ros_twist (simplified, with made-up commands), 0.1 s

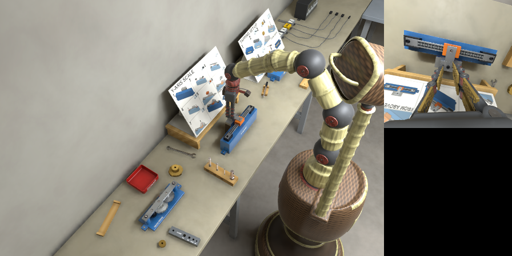R 554 -108 142, 1 0 -100, -16 99 -1, 26. Base. Camera 13 1050 1472, 38 -54 -75, -86 -51 -7

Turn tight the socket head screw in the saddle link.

twist: {linear: {x: -0.004, y: 0.016, z: 0.000}, angular: {x: 0.00, y: 0.03, z: 2.18}}
gripper: {position: 0.026}
cmd_vel: {linear: {x: 0.000, y: 0.000}, angular: {z: 0.00}}
